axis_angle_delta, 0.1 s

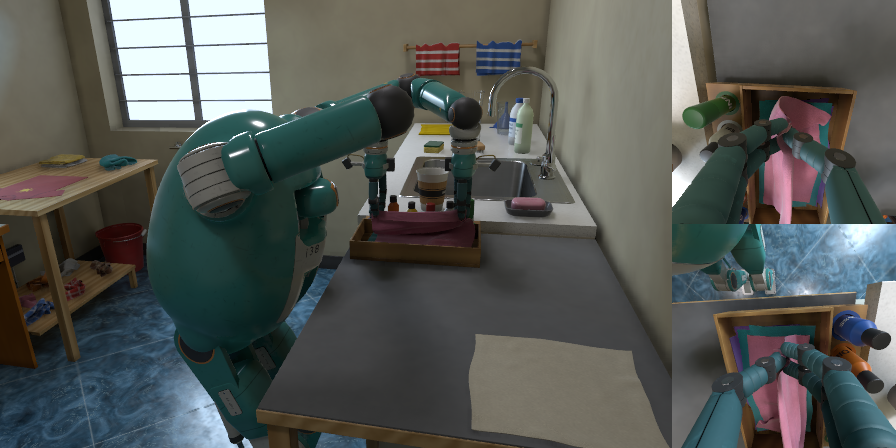R 226 215 97, -1 1 -100, -5 100 1, 0, tips 0 -6 145, 12 4 147, -12 5 147. L 433 232 100, 1 1 -100, 5 -100 -1, 0, tips 0 7 146, 12 -4 147, -12 -5 147. Base. Camera 516 -1000 524, -29 89 -35, 95 30 -4

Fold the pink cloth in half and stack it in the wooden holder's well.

right position: -0.1 0.5 1.2; rotation: 0.00 0.27 0.96 0.1; thumb: 0.0 2.1 -1.2; index: 0.0 -1.6 -0.8; middle: 0.0 -1.7 -0.9
left position: 0.0 0.5 1.2; rotation: -0.11 0.65 -0.75 0.1; gripper: 0.0; thumb: 0.0 -2.3 -1.3; index: 0.0 1.7 -0.9; middle: 0.0 1.9 -1.0
base: 0.0 0.0 0.0
